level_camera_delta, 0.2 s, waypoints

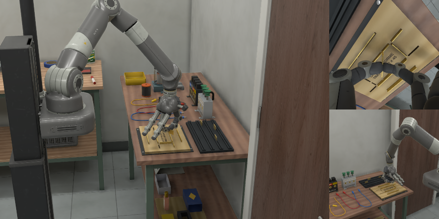R 24 864 1853, -2 100 -2, -70 -3 -71, 0, tips 0 -14 157, 30 126 156, 0 5 159, -30 126 156. Base. Camera 911, 0 38 93, 100 -1 0

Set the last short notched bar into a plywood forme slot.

R493500517500482500500t500513492i500500500m500479485r500501499 B500500500
